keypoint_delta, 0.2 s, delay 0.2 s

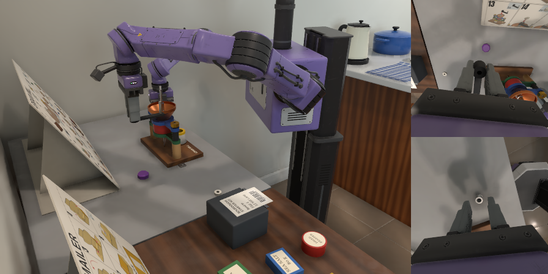R -192 565 1348, 0 100 0, 96 0 29, 33. L -214 374 919, -1 100 0, -41 0 91, 25. Base. Camera 613, -1 44 90, 100 2 0

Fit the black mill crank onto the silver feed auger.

R500500500500500500500500500 L510400555501501470500501531 B500500500
